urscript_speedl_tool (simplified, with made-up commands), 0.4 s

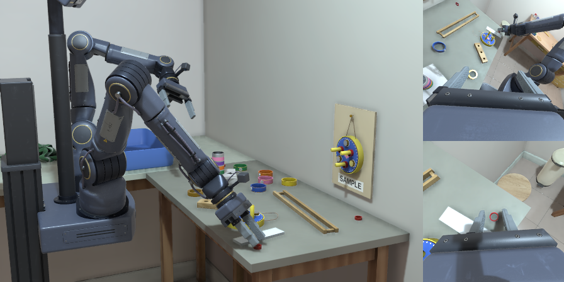R 114 551 1349, 62 74 -28, -41 0 -91, 38. L -113 291 1879, 30 60 -74, -69 -40 -60, 110. Base. Camera 579, 0 21 98, 100 1 0

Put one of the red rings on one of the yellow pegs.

right: speedl(in_tool([-0.014, 0.000, 0.018, 0.00, 0.00, 0.00]), a=5)
right: rq_move(166)
left: speedl(in_tool([0.000, 0.000, 0.000, 0.00, 0.00, 0.00]), a=5)
left: rq_move(0)
set_base([0.000, 0.000, 0.000])
